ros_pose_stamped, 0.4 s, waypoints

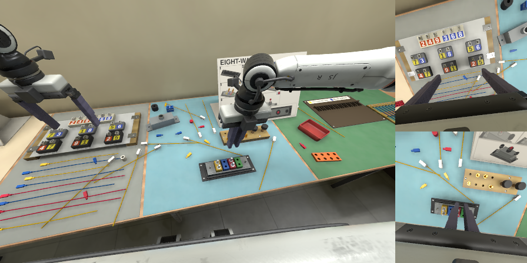R 406 -162 94, 0 0 -100, 8 -100 0, 15. L 510 390 147, 0 0 -100, 0 -100 0, 128. Base. Head -6 50. Camera 147 -8 485, 64 -6 -76, -10 -100 0
right_pose: {position: {x: 0.4055, y: -0.1616, z: 0.0944}, orientation: {x: -0.999, y: -0.040, z: -0.001, w: 0.001}}
right_gripper: {position: 0.0152}
left_pose: {position: {x: 0.5101, y: 0.3900, z: 0.1472}, orientation: {x: -1.000, y: 0.000, z: 0.000, w: 0.000}}
left_gripper: {position: 0.1280}
base: {forward: 0.0000, left: 0.0000, turn_left: 0.000}
head: {pan: -0.100, tilt: 0.870}

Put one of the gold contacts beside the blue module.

right_pose: {position: {x: 0.4757, y: -0.1736, z: 0.0591}, orientation: {x: -0.999, y: -0.040, z: -0.001, w: 0.000}}
left_pose: {position: {x: 0.5103, y: 0.3900, z: 0.1471}, orientation: {x: -1.000, y: 0.000, z: 0.000, w: 0.000}}
head: {pan: -0.098, tilt: 0.870}
